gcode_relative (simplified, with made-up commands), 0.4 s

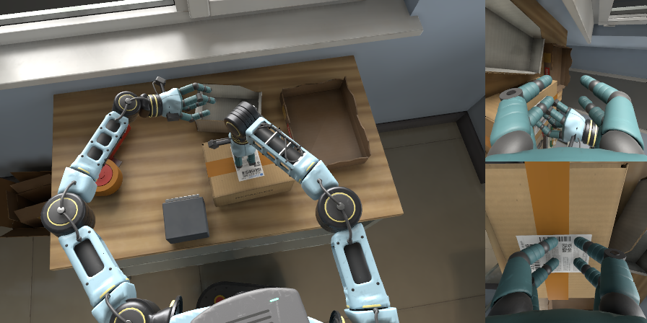R 541 69 120, 0 0 -100, 95 31 0, 22, tips 19 -19 131, 19 19 131, -19 20 131, -19 -19 131. L 652 180 217, 37 -86 -36, 17 -32 93, 40, tips 19 28 131, 19 -28 131, -19 -28 131, -19 28 131. Base. Camera 123 34 1156, 36 3 -93, 9 -100 0

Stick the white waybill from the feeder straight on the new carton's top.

T1 G91 G1 X1.7 Y-2.2 Z14.8 A0.0 B0.0 C0.0 S7.9
T1 M100 (thumb) 0.0 6.9 -2.3
T1 M100 (index) 0.0 -10.4 -3.1
T1 M100 (middle) 0.0 -10.8 -2.9
T1 M100 (ring) 0.0 10.6 -3.2
T2 G91 G1 X0.8 Y0.2 Z-0.7 A0.0 B0.0 C0.0 S40.3
